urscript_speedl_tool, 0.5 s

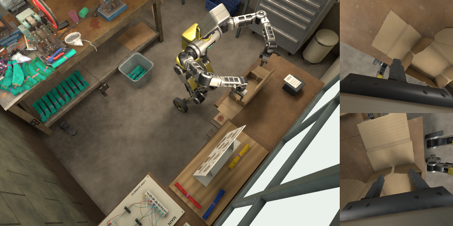R 445 1615 878, 0 100 0, -72 0 70, 69. L 668 1576 1145, -8 99 -12, -35 -14 -93, 0. Base. Camera 1697, -4 91 42, 100 5 0

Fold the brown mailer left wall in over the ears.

speedl(in_tool([0.000, 0.000, 0.000, 0.00, 0.00, 0.00]), a=5) # right
rq_move(93) # right
speedl(in_tool([0.121, -0.153, 0.101, 0.24, -0.01, 0.84]), a=5) # left
rq_move(255) # left
set_base([0.000, 0.000, 0.000])
